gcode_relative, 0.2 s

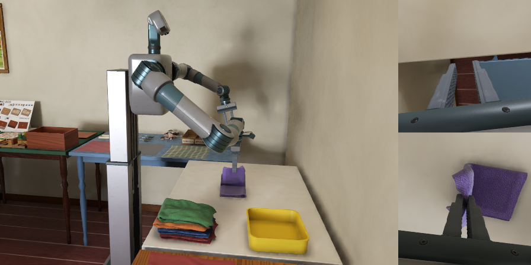R 481 0 889, 0 18 -98, 0 -98 -18, 8. L 458 463 1012, 25 -21 -94, -97 0 -26, 30. Base. Camera 453 -1702 1472, -9 97 -22, 99 10 2

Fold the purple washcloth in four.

T1 G91 G1 X-0.4 Y-17.5 Z-9.4 A4.7 B0.2 C0.0 S4.5
